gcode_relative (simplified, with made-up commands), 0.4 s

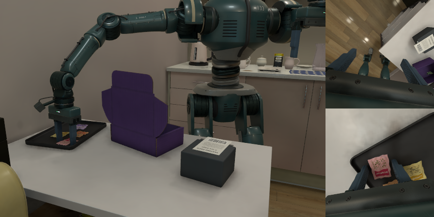R 271 -692 17, 2 -2 -100, -62 -79 0, 58. L 498 46 331, 0 0 -100, 0 -100 0, 110. Base. Camera 1220 -486 377, -96 14 -26, 14 99 1

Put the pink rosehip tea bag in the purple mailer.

T1 G91 G1 X-0.1 Y-0.3 Z-0.3 A0.0 B0.0 C0.0 S20.8
